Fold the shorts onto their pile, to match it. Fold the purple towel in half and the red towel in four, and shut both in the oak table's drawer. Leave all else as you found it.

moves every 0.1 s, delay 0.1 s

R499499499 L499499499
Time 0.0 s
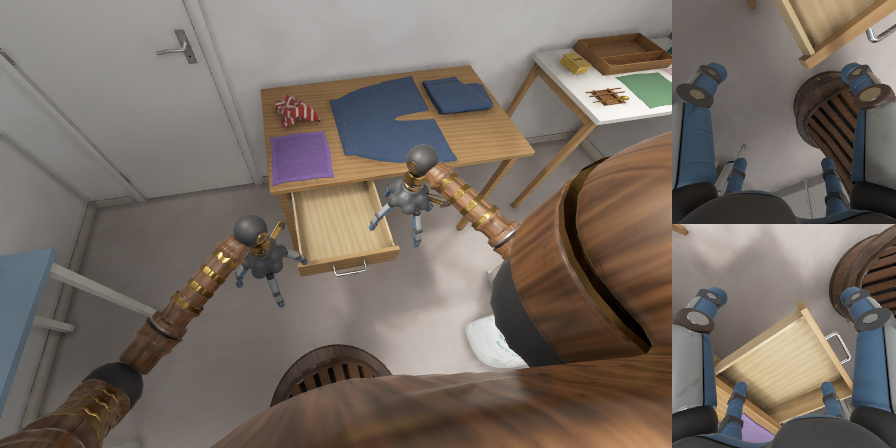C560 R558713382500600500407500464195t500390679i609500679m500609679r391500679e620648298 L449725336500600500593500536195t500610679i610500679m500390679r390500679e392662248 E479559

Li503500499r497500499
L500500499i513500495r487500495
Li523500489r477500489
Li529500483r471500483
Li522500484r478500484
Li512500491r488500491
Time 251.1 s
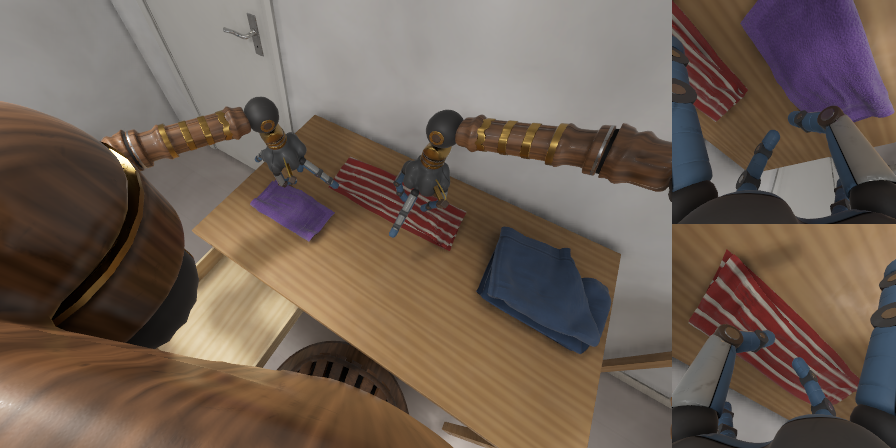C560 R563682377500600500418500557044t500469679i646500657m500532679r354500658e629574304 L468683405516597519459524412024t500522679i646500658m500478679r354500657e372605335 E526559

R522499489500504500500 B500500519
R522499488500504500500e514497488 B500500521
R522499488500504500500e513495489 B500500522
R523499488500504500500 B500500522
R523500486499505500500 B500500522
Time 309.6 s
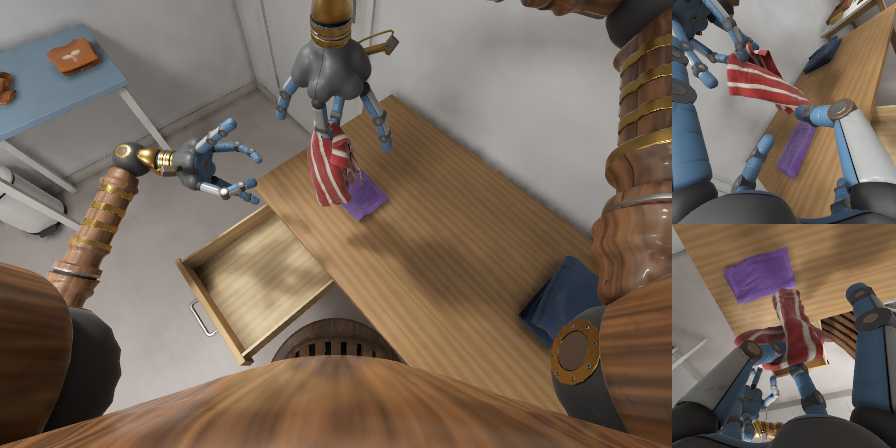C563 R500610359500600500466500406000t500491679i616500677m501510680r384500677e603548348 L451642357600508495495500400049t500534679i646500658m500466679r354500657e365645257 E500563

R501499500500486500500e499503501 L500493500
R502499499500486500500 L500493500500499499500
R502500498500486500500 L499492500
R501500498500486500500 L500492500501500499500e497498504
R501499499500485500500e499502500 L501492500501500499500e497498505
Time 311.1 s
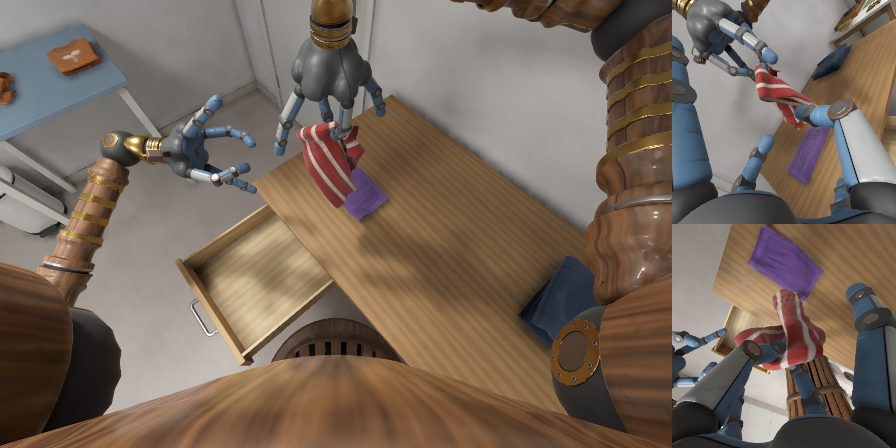C563 R500610359500600500548500412000t500491679i616500677m501511680r384500677e602554349 L449630359600503497497500400049t500534679i646500658m500466679r354500657e364643259 E500563

R501500499500486500500e501501500 L501491501
R501500498500486500500 L502491500500499499500
R501499498500487500500 L502491500
R501499499500488500500 L502492500500500499500
R502499499500491500500 L502494499
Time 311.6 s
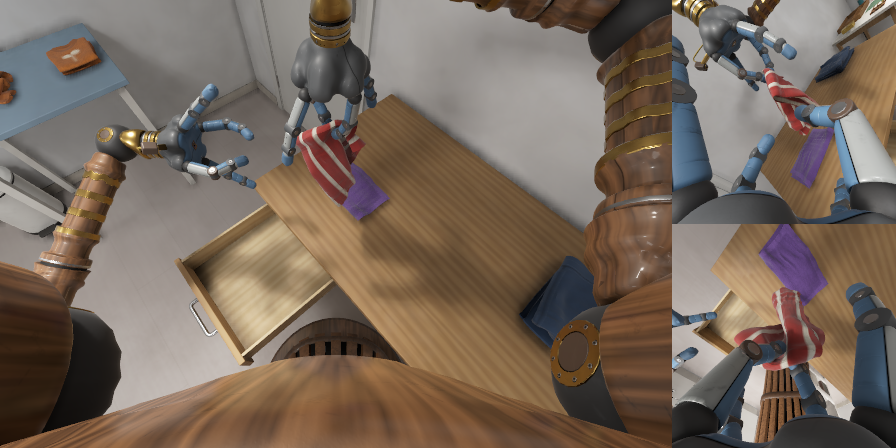C563 R500610359500600499570499428000t500491679i616500677m501511680r384500677e602554349 L449625360600501497497500400049t500534679i646500658m500466679r354500657e363642260 E500563

R502499499500494501500 L501495499500500499500
R501499499500496501500
hold
hold
hold
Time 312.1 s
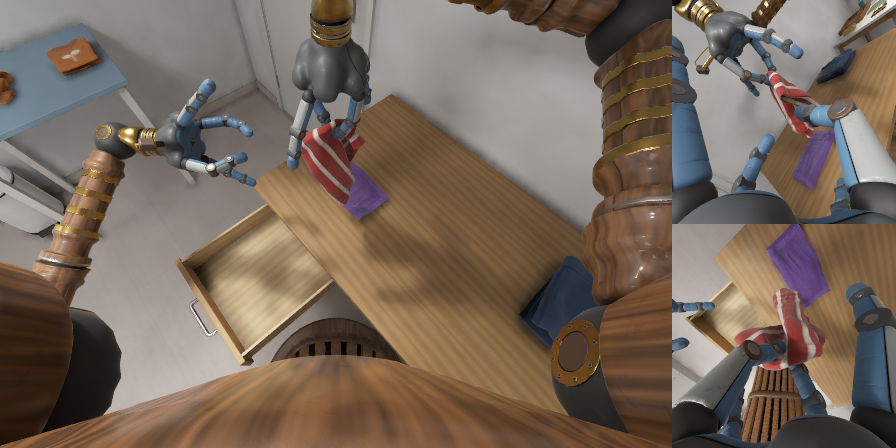C563 R500610359500600499577500437000t500491679i616500677m501511680r384500677e602555349 L450623360600500497497500400049t500534679i646500658m500466679r354500657e363642261 E500563

hold
hold
hold
hold
hold
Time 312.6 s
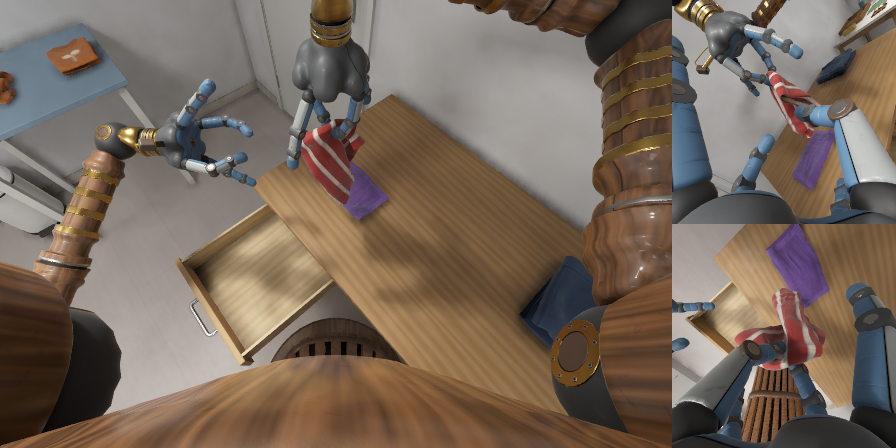C563 R500610359500600499577500436000t500491679i616500677m501511680r384500677e602555349 L450623360600500497497500400049t500534679i646500658m500466679r354500657e363642261 E500563

hold
hold
L506499498500500499500t500497500m500502500
L512498498500500497500t500494498i498500502m500508497r502500502e505504502
L517497497500500496500t500499500i500499500m500502500r500499500
L521497497500500495500t500495498i498500502m500508497r502500502
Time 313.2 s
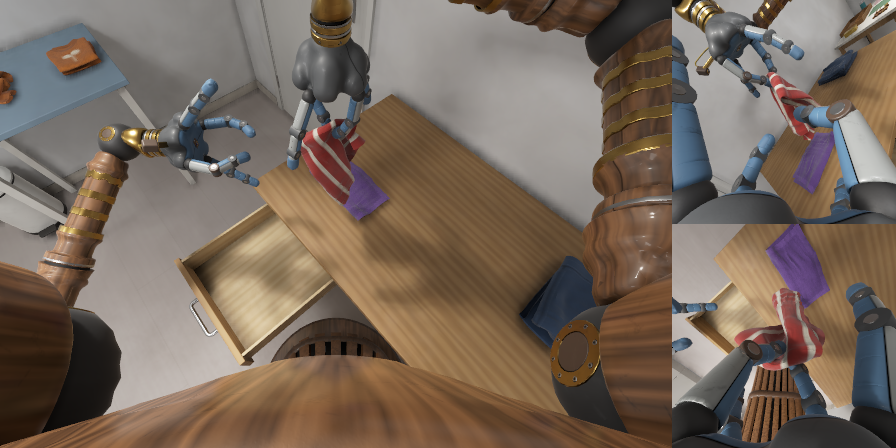C563 R500610359500600499577500436000t500491679i616500677m501511680r384500677e602555349 L452623360600498497497500400043t500531678i646500658m500468678r354500658e364643261 E500563

L525497497500500494500t500489495i496500504m500516492r505500504
L528497497500501494500t500499500i500500499m500501500r500501500
L529497497500501494500t500506503i502500498m500492504r498500498e517513505
L529497497500500494500e517513503
L528497496500500495500e515511504
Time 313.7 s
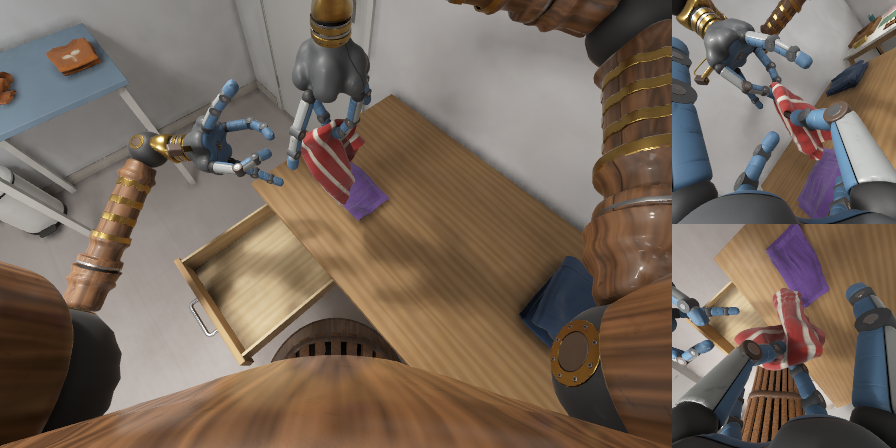C563 R500610359500600499577500436000t500491679i616500677m501511680r384500677e602556349 L465621359599487496496500400034t500528677i644500659m500474676r356500659e373650262 E500563

L527497497e511507505
L526498498e508504507
L524498497e507503507
L518498498e505503505
L512498498e503502504
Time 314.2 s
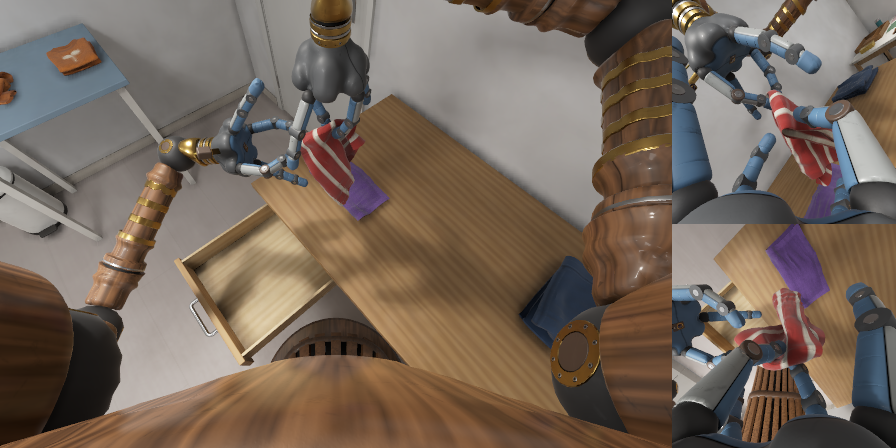C563 R499610359500600499577500436000t500491679i616500677m501511680r384500677e602556349 L479620358598483496495500400043t500532679i646500657m500469679r354500658e379654264 E500563

L507499499e502501503
R501499498 Le501500502
hold
hold
hold
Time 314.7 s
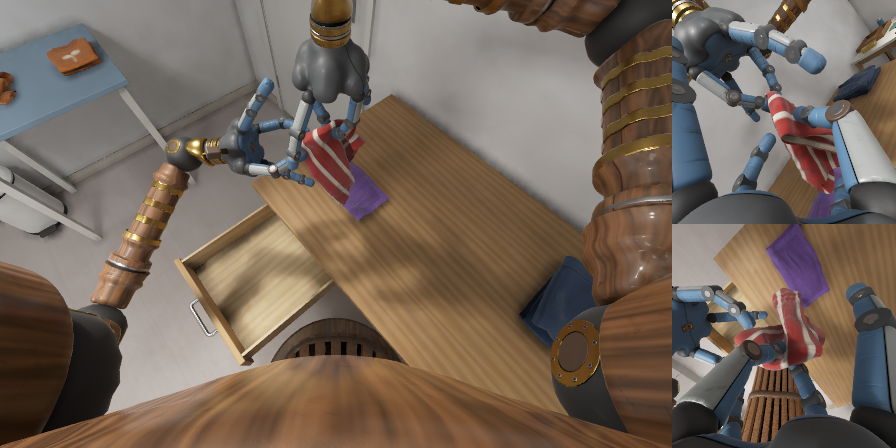C563 R499610359500600499577500436000t500491679i616500677m501511680r384500677e602556349 L482620358598483496496500400043t500532679i646500657m500469679r354500658e380655265 E500563

hold
hold
L501499498
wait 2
Lt500495500m500504500
hold
Lt500495500m500505500
Lt500495500m500505500
Lt500495500m500505500
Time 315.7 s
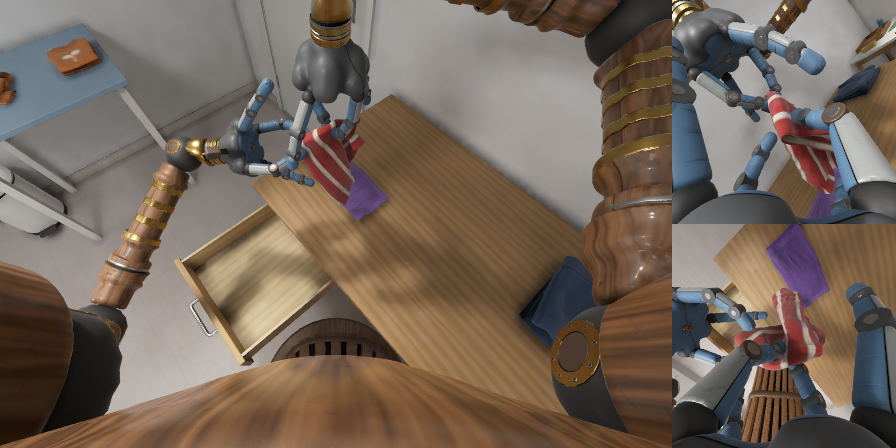C563 R499610359500600499577500436000t500491679i616500677m501511680r384500677e602556349 L482620358598483496496500400035t500527679i646500657m500472679r354500658e380655264 E500563

Lt500495500m500505500
Lt500495500m500505500
Lt500495500m500505500
Lt500495500m500505500
Lt500495500m500506500
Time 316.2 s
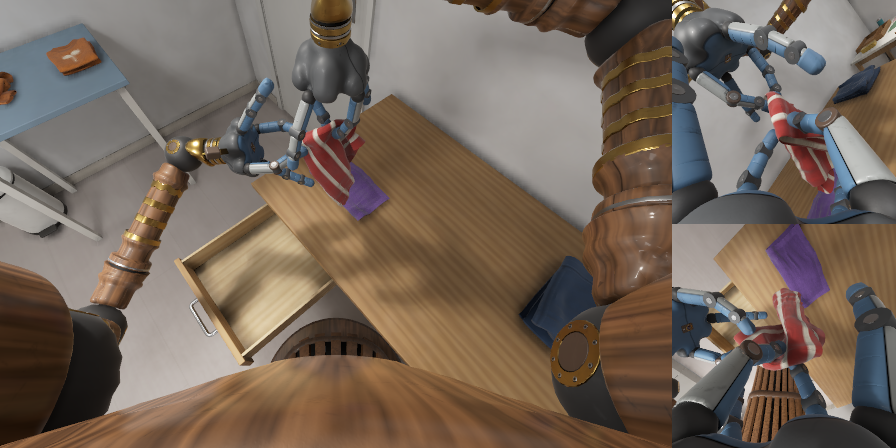C563 R499610359500600499577500436000t500491679i616500677m501511680r384500677e602556349 L482620358598483496496500400019t500519679i646500657m500480679r354500658e380655264 E500563

Lt500495500m500506500
Lt500495500m500506500
Lt500494500m500506500
Lt500494499m500506499
Lt500494499m500507499
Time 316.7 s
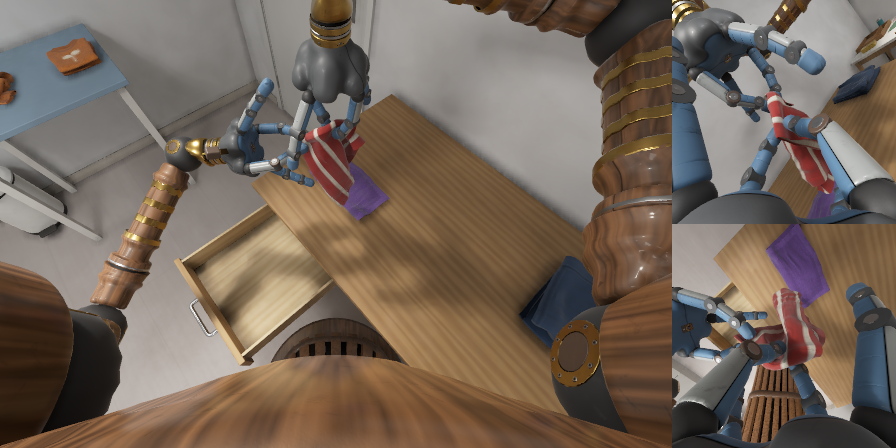C563 R499610359500600499577500436000t500491679i616500677m501511680r384500677e602556349 L482620358598483496496500400004t500511679i646500657m500487680r354500658e380655264 E500563

Lt500493500m500509501
hold
Lt500484491i497500502m500524487r502500502
Lt500470479i493500506m500547468r507500506
Lt500457467i492500506m500562447r508500506
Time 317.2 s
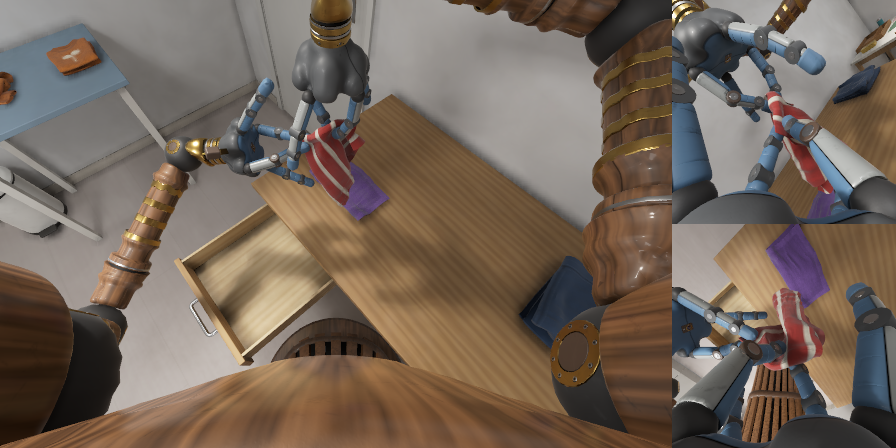C563 R499610359500600499577500436000t500491679i616500677m501511680r384500677e602556349 L482620358598483496496500400001t500509682i645500658m500489684r355500658e380655264 E500563

Li492500506r508500506
Li492500506m500561447r508500506
Lt500457467i492500505r508500505
Li492500505r508500505
Li492500505r508500505
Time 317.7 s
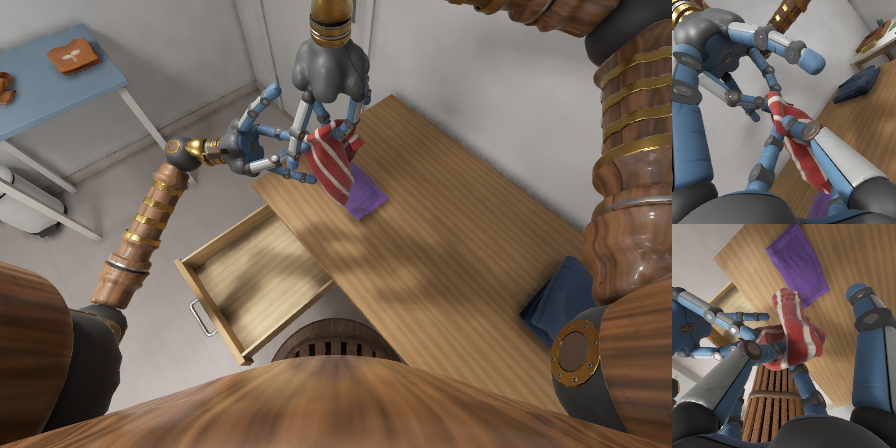C563 R499610359500600499577500436000t500491679i616500677m501511680r384500677e602556349 L482620358598483496496500400000t500510682i633500667m500491684r367500668e380655264 E500563

Li492500505r508500505
Li492500505r509500505
Rt500533474i501500499m499453457r499500499 Li491500504r508500504
Rt500517485i512500494m499471476r488500494 Li493500504r506500503
Rt500494497i517500491m499500494r476500486 Li495500502r505500502
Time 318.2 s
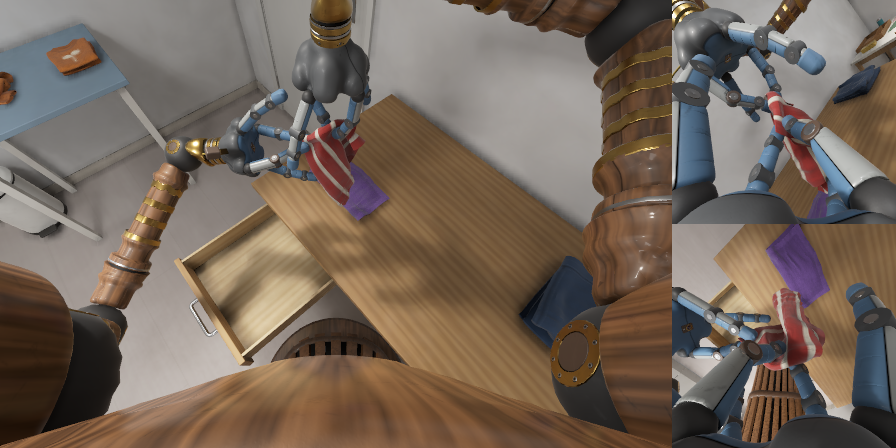C563 R499610359500600499577500436000t500491679i616500677m501511680r384500677e602556349 L482620358598483496496500400000t500510682i620500675m500491684r380500675e380655264 E500563

Rt500483500i522500487m499516499r478500486 Lr503500501
Rt500481502i516500489m498519502r484500489
Ri512500491m499517504r490500492
Rt500496501m500506502 L501499499
R501500499t500501500i505500496
